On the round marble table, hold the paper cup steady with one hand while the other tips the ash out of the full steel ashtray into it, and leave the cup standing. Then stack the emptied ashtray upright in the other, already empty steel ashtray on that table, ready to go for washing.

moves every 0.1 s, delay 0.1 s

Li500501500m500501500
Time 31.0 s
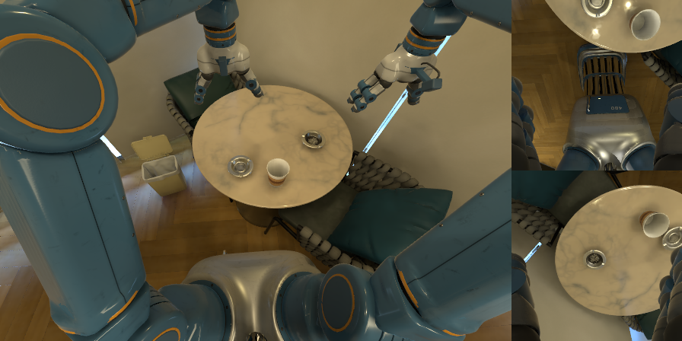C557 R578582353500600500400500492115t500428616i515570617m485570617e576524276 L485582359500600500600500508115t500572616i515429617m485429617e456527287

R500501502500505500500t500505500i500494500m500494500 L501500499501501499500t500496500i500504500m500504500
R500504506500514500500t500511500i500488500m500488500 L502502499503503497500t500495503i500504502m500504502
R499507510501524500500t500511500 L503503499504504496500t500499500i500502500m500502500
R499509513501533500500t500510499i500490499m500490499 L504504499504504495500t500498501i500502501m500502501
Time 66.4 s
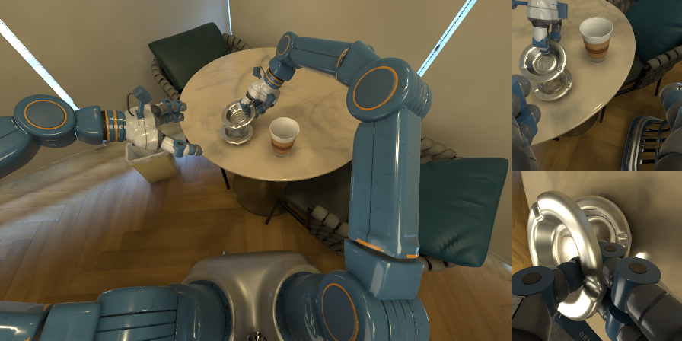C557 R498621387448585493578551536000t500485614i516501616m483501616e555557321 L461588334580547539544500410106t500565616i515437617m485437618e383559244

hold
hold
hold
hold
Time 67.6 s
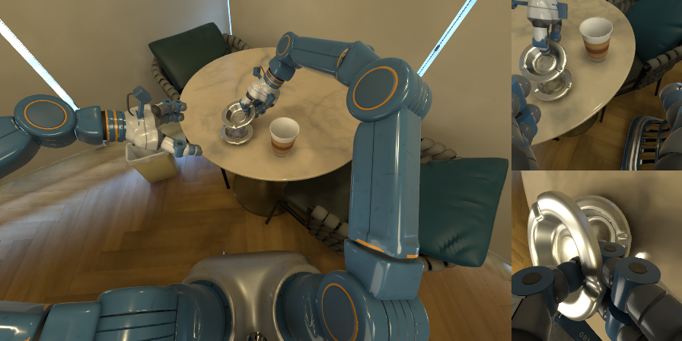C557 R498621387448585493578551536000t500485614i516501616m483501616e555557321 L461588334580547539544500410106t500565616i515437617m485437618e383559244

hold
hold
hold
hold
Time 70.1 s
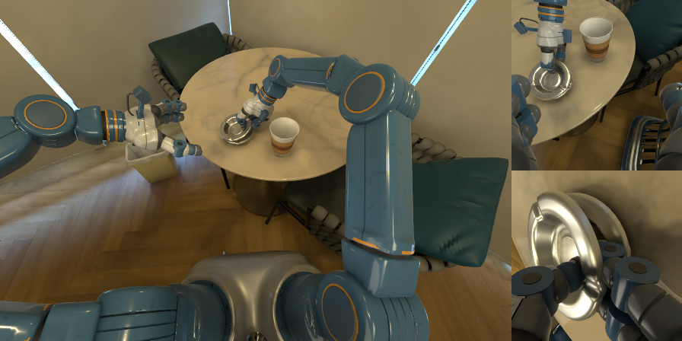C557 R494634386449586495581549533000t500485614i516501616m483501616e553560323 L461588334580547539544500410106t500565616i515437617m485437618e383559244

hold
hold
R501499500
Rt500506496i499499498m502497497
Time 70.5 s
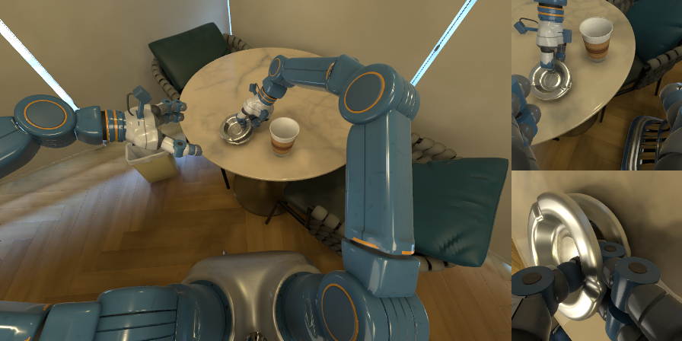C557 R494634386449586495581549533000t500485614i516501616m483501616e553560323 L461588334580547539544500410106t500565616i515437617m485437618e383559244

R502498500t500490501i499517503m502516503
R503498501t500482502i499531502m502531502
R503498501t500477502i499531501m502534500
R503498501500501500500m501532499
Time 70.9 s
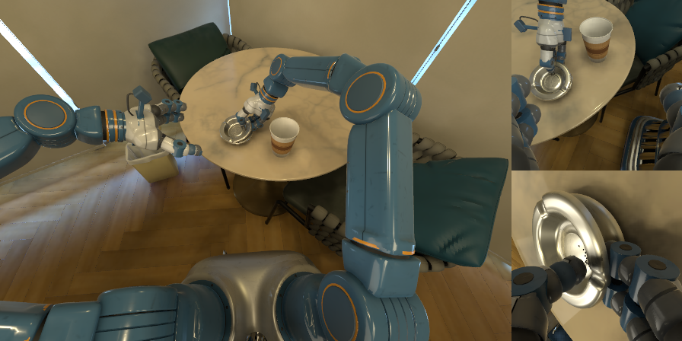C557 R495633386449586495581549533024t500473616i516520618m485518617e554560323 L461588334580547539544500410106t500565616i515437617m485437618e383559244

R503498501t500490501i500515499m501526498
R503498500t500496500m500519497
R503498500m500507500
R503498501m500498501
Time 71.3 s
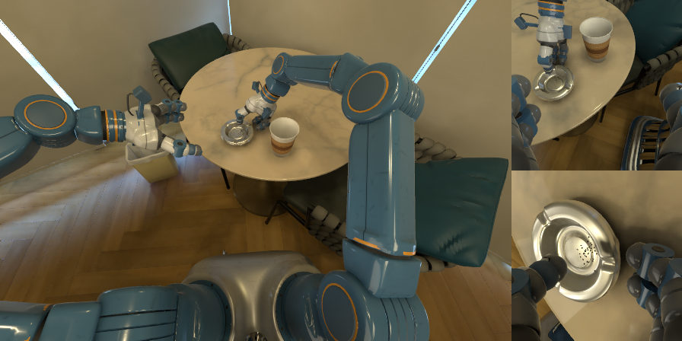C557 R497633387449586496581549532052t500463616i515534617m485541615e554559323 L461588334580547539544500410106t500565616i515437617m485437618e383559244

R503497501m500495502
R503497501m500495501
R504496501m500496501
R506496502
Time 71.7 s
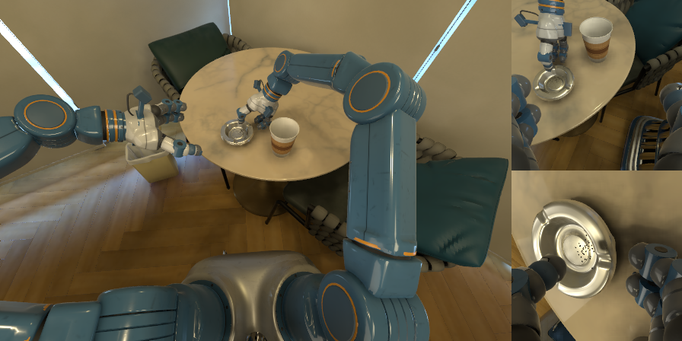C557 R498632387449586496581549532051t500463616i515535617m485537617e555559323 L461588334580547539544500410106t500565616i515437617m485437618e383559244

R508493502
R510490503
R512484505
R514478505
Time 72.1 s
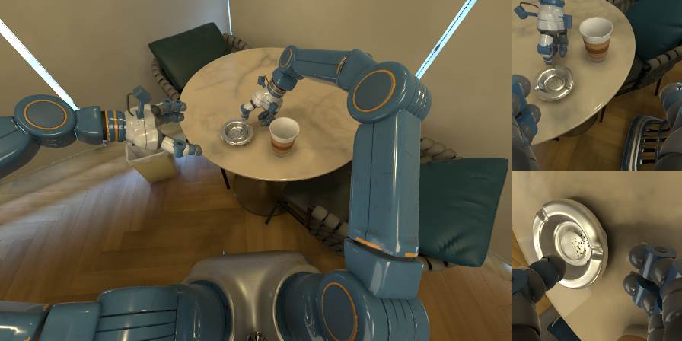C557 R502627389449586496581549532050t500463616i515535617m485535617e557558322 L461588334580547539544500410106t500565616i515437617m485437618e383559244

R515472505
R514469505
R512472504
R508480503
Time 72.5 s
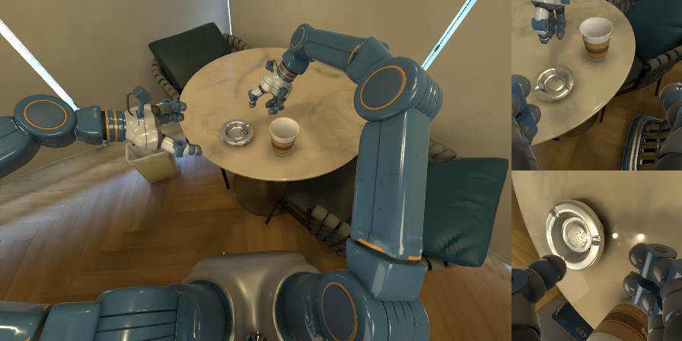C557 R508616391449586496581549532050t500463616i515535617m485535617e558556320 L461588334580547539544500410106t500565616i515437617m485437618e383559244

R504489502
hold
hold
R500500499
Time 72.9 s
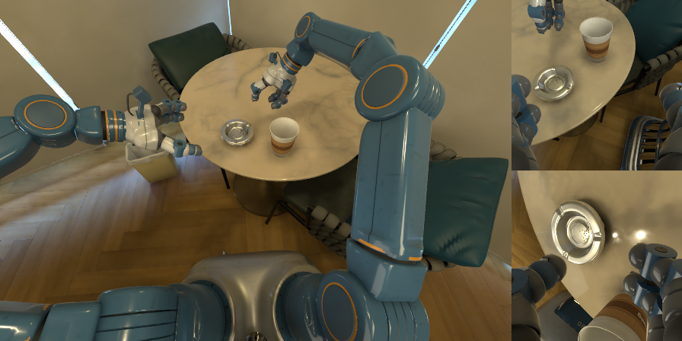C557 R509612392449586496581549532050t500463616i515535617m485535617e558555320 L461588334580547539544500410106t500565616i515437617m485437618e383559244

hold
hold
hold
hold
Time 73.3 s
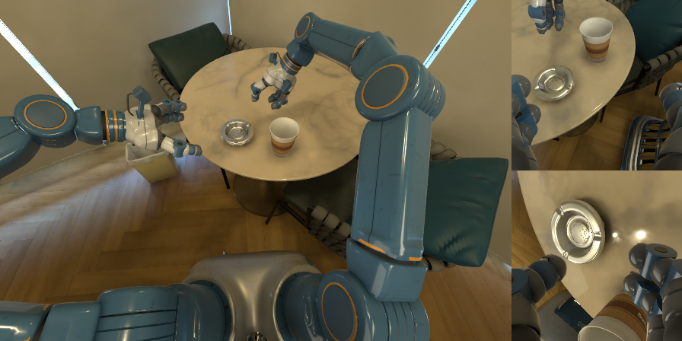C557 R509612391449586496581549532050t500463616i515535617m485535617e558555320 L461588334580547539544500410106t500565616i515437617m485437618e383559244

hold
hold
